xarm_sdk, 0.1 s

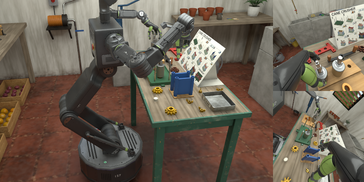R 347 -363 1117, -2 0 -100, 45 89 -1, 96, tips 15 -12 123, 24 105 124, 6 106 125, -10 41 66, -22 39 60. L 500 404 948, -6 -42 -91, -99 13 1, 69, tips 15 -5 125, 24 -89 125, 7 -89 125, -10 -40 66, -21 -39 59. Base. Camera -231 -1501 1615, 25 83 -50, 96 -29 0
right.set_servo_cartesian([347.2, -363.3, 1116.9, -179.4, -0.9, 153.2])
right.set_gripper_position(850)
right.move_thumb(15.1, -12.3, 123.0)
right.move_index(23.9, 105.4, 124.4)
right.move_middle(5.9, 106.1, 125.3)
right.move_ring(-10.1, 40.6, 66.2)
right.move_little(-21.5, 39.0, 59.6)
left.set_servo_cartesian([500.0, 404.0, 948.0, 179.4, -25.1, -97.1])
left.set_gripper_position(610)
left.move_thumb(15.4, -4.9, 124.5)
left.move_index(23.9, -88.7, 125.1)
left.move_middle(6.6, -88.9, 124.8)
left.move_ring(-9.7, -40.3, 65.9)
left.move_little(-21.1, -38.7, 59.3)
base.move(0.0, 0.0, 0.0)

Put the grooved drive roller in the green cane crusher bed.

right.set_servo_cartesian([347.2, -363.2, 1116.9, -179.4, -0.9, 153.2])
right.move_thumb(14.9, -11.9, 123.1)
right.move_index(23.1, 105.6, 124.3)
right.move_ring(-10.2, 40.7, 66.1)
right.move_little(-21.0, 39.3, 59.2)
left.set_servo_cartesian([498.9, 406.5, 928.1, 179.4, -25.2, -97.0])
left.move_thumb(15.4, -4.7, 124.5)
left.move_index(23.8, -88.3, 125.1)
left.move_middle(6.6, -89.1, 124.8)
left.move_little(-20.9, -38.6, 59.3)
base.move(0.0, -0.1, 0.0)
